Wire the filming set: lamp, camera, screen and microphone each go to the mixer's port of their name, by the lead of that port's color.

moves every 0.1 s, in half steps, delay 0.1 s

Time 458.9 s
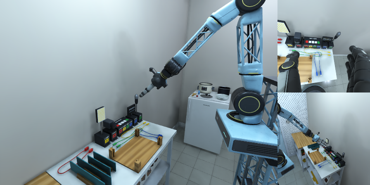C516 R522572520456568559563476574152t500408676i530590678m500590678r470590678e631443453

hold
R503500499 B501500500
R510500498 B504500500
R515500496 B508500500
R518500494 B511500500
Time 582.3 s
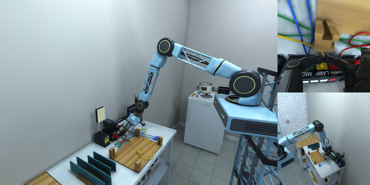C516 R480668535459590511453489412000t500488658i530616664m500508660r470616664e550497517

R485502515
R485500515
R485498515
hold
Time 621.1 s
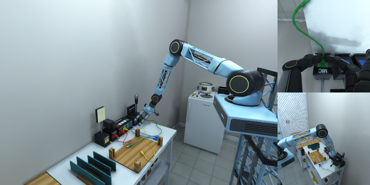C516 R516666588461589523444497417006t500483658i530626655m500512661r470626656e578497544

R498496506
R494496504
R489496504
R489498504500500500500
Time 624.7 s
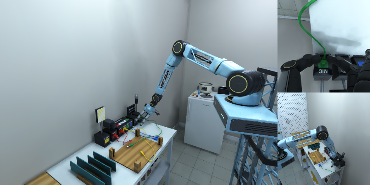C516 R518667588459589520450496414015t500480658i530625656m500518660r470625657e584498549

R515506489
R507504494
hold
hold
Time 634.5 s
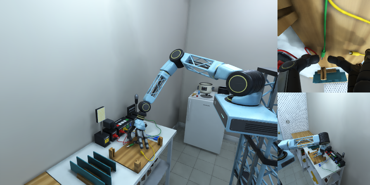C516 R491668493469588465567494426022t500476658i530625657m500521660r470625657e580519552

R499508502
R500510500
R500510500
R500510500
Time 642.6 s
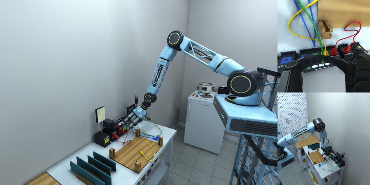C516 R489654536449586507447475419005t500482660i530595676m500511660r470596675e568487532

R499512502t500517488i500492503m500478485r500491504
Rt500513491m500482490
Ri500498501m500484491r500498501
Ri500503499r500503499
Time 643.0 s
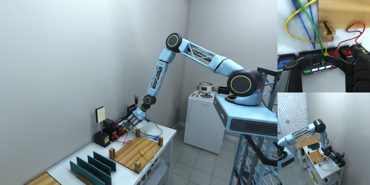C516 R489656536449586507447475419005t500482660i530588679m500511660r470588679e568489532

hold
Rt500512492i500514494m500483490r500514494
Ri500521489r500521489
Ri500520488r500520488
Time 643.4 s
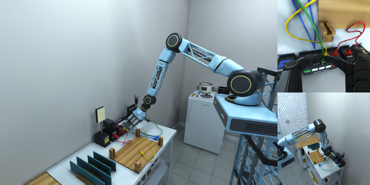C516 R489656536449586507447475419005t500483660i530598675m500511660r470598675e568489532

Ri500520487r500520487
Ri500517487r500518486
Ri500512490
Ri500505495
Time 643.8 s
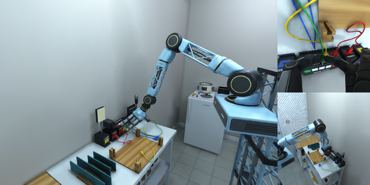C516 R489656536449586507447475419005t500482660i530622660m500511660r470622659e568489532

Ri500506495
hold
hold
R508516508500502500500
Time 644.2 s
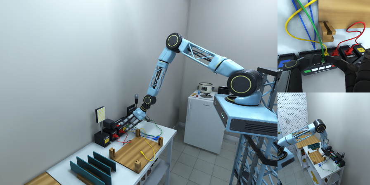C516 R489656536449586507447475419005t500482660i530626656m500511660r470626656e568489532

R516532518502502501500
R517536520502502501500
R512530518
R503522514
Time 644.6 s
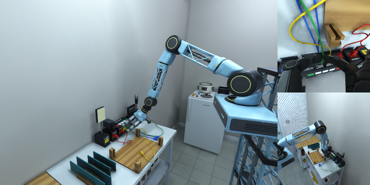C516 R492662539449585509446476419005t500482660i530627655m500511660r470626656e568495535

R497516512
R498510506
hold
hold
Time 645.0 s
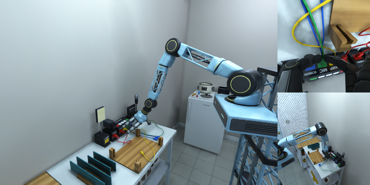C516 R491665541449585509446476419005t500483660i530627655m500511660r470626656e568497537

hold
R497500503
R494502504
R492502503
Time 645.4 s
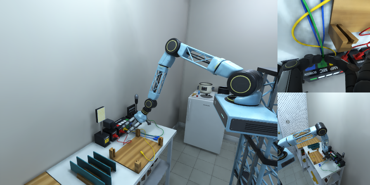C516 R491665542449585509446476419005t500482660i530627655m500511660r470626656e568497537

R495502502
R497502501
R497502501
hold
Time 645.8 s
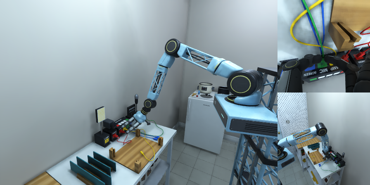C516 R490666542449585509446476419005t500482660i530627655m500511660r470626656e567498537

R497500503
R497500503
R497500503
R497500501
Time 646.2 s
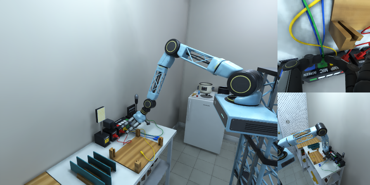C516 R489666542449585509446476419005t500483660i530627655m500511660r470626656e567498537

R497500501
R495500502
hold
R497500503
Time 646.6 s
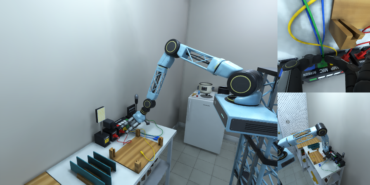C516 R488666543449585509446476419005t500483660i530627655m500511661r470626656e567499537

R497500503
R494500504
R491500505
R500500500
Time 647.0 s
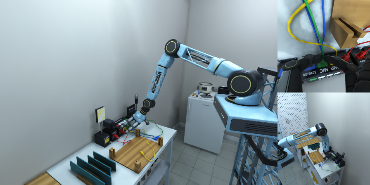C516 R488666543449585509446476419006t500483659i530627655m500511661r470626656e567499537

hold
hold
hold
hold
hold
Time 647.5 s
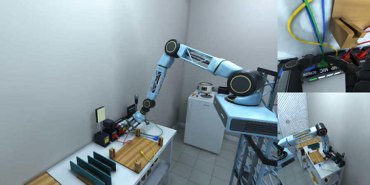C516 R488666543449585509446476419006t500483659i530627655m500511661r470626656e567499537

R497500501
R496500505501502503500
R493498506
R489496506
R486496507
R485500504
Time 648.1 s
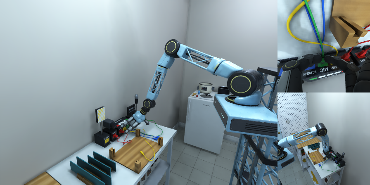C516 R487665544448585510446476420005t500483659i530627655m500512661r470626656e567499536

R488502503
R487502505
R485504509
R487504510
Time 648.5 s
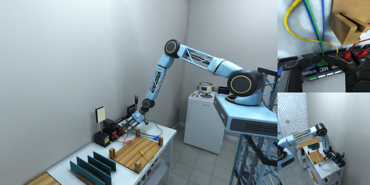C516 R486666545448585510446476420006t500483659i530627655m500512661r470626656e566500536

R489500511
R490498509
R491498507
R489496506500500500500
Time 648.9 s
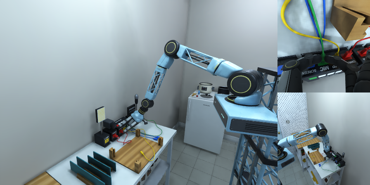C516 R485666546448585509446476420006t500483659i530627655m500512661r470626656e566500537

R487496505
R488500503
R491502501
R493502501
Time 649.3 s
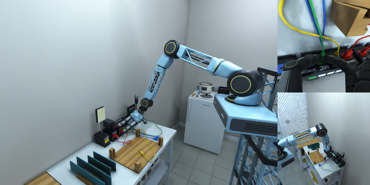C516 R483666547448585509446476420006t500482659i530627655m500512661r470626656e566500536

hold
R492500503
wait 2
R495500502
R497500501
R501500498
hold
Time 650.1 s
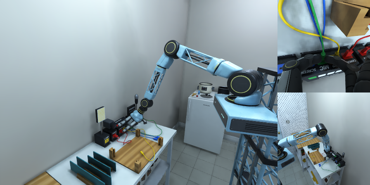C516 R483666547448585509446476420006t500482659i530627655m500512661r470626656e566500536

R503502499
R504502502
hold
hold
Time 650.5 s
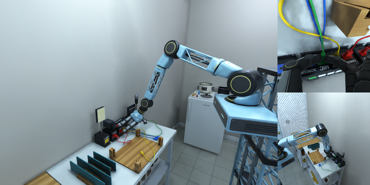C516 R483666547448585509446476420006t500483659i530627655m500512661r470626656e566501537

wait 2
Rt500508495i500499501m500488493
Rt500502499i500499500m500497499
Rt500499500i500500499m500501500
Ri500501499
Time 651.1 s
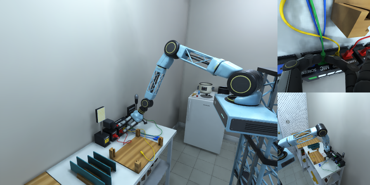C516 R484666547448585509446476420006t500482659i530626655m500512661r470626656e566501537

Rt500498500m500501500
R500500500t500498500i500500501m500502500
Rt500495500i500500501m500504500
Rt500496500i500499501m500507500r500499501
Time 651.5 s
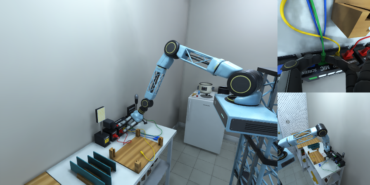C516 R484666547448585509446476420010t500480659i530628654m500514661r470626656e566501537

Rt500499499i500498502m500505499
Rm500502499
R503500499
R506500496i500499500
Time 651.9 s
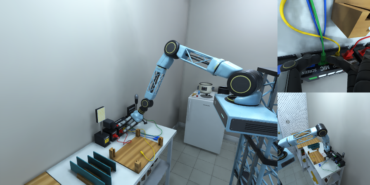C516 R484666547448585509446476420016t500479658i530625656m500518660r470625656e566501537

R514502493t500501500
R520502489i500500499
R526504485i500503497
R529506482i500503497
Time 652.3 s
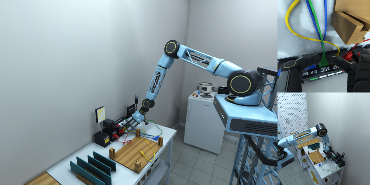C516 R488666545448585509446476420015t500480658i530620661m500518660r470625656e567500537

R529508482
R527508483
R518506488i500503497
R509504493i500506495
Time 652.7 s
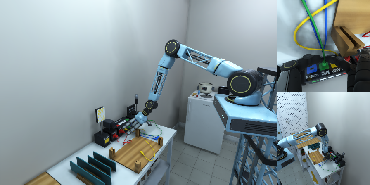C516 R493668541448585509446476420015t500480658i530618663m500518660r470625656e568499537

hold
hold
Ri500503497
Rt500504500m500496500
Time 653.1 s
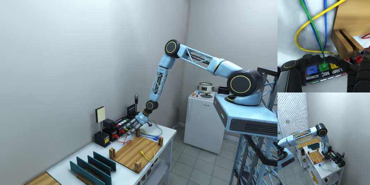C516 R493668541448585509446476420015t500480658i530624658m500518660r470625656e567499537

Rt500505500m500495500
Rm500495500
Rt500504500m500495500
Rt500504500m500495500
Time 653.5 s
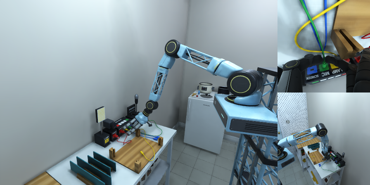C516 R493668541448585509446476420005t500484658i530621660m500513660r470625656e567499537

Rm500495500
Rt500504500m500495500
Rt500505500m500494500
Rt500505499m500494499
Rt500502498m500496498
Rt500511492i500501499m500482488r500497503
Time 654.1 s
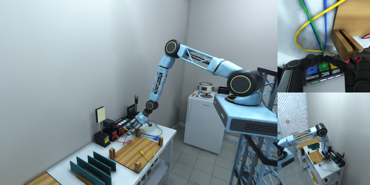C516 R494668541448585509446476420000t500488660i530621660m500509662r470625656e567499537

R500500500t500518486i500498502m500471478r500493506
Rt500522483i500494505m500466472r500492507
Rt500522484i500492506r500492506
Ri500492506m500467473r500492506
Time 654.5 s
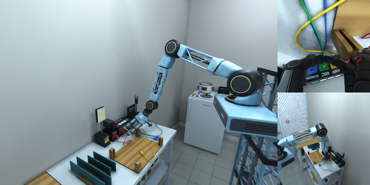C516 R493668541448585509446476420000t500489658i530617663m500508660r470619662e567499537

Ri500494505r500492506
Ri500494504r500492505
Ri500496502r500492505
R498500504i500498501r500494504
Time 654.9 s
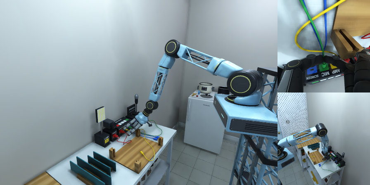C516 R493668541448585509446476420000t500489658i530608671m500508660r470608670e567499537

R494500508r500493504
R492498509t500520485m500468475
R487498510t500522484m500467473r500497501
R486498507r500497501
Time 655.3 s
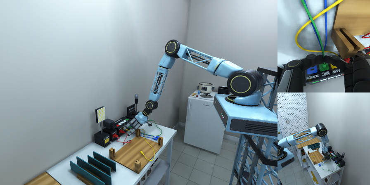C516 R493668542448585509446476420000t500489658i530604673m500508660r470602674e568499537

R485500504r500497501
R482500506r500496502
R482502507r500496502
R482502507
